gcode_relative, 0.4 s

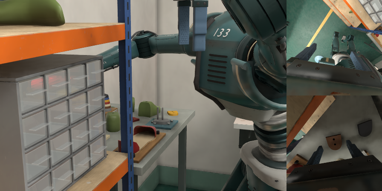R 493 -362 42, 0 0 -100, 56 -83 0, 76. L 226 201 399, 0 -1 -100, 0 -100 1, 110. Base. Camera 394 908 460, -11 -97 -22, -99 11 -1

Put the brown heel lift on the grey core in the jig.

T1 G91 G1 X0.8 Y-0.5 Z-24.9 A0.0 B0.0 C-0.3 S76.0
